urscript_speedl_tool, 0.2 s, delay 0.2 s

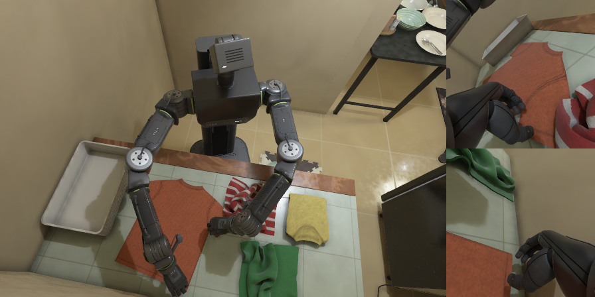R -137 996 -12, -15 98 -14, 66 0 -75, 28, tips 13 19 104, 18 59 105, 3 60 105, -10 60 102, -23 62 92. L 8 1007 180, 0 100 0, 99 0 -12, 29, tips 12 -18 104, 18 -60 105, 3 -61 105, -10 -61 102, -23 -63 91. Base. Camera 1909, 2 89 46, 100 -2 0

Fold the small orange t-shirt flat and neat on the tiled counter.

speedl(in_tool([0.000, 0.000, 0.000, 0.00, 0.00, 0.00]), a=5) # right
rq_move(168) # right
set_thumb([0.000, 0.000, 0.000]) # right
set_index([0.000, 0.000, 0.000]) # right
set_middle([0.000, 0.000, 0.000]) # right
set_ring([0.000, 0.000, 0.000]) # right
set_little([0.000, 0.000, 0.000]) # right
speedl(in_tool([-0.003, 0.010, 0.019, 0.00, 0.00, 0.00]), a=5) # left
rq_move(161) # left
set_thumb([0.000, 0.000, 0.000]) # left
set_index([0.000, 0.000, 0.000]) # left
set_middle([0.000, 0.000, 0.000]) # left
set_ring([0.000, 0.000, 0.000]) # left
set_little([0.000, 0.000, 0.000]) # left
set_base([0.000, 0.000, 0.00])
